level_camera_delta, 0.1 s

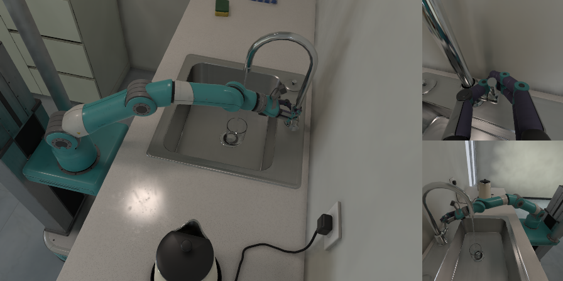R 313 758 674, 94 32 7, 7 0 -100, 0, tips 0 -2 121, 10 2 121, -10 4 122. Camera 1791, 4 81 59, 100 -5 0

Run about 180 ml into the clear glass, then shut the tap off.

R499503499500500501500t500512493i500493497m500489494
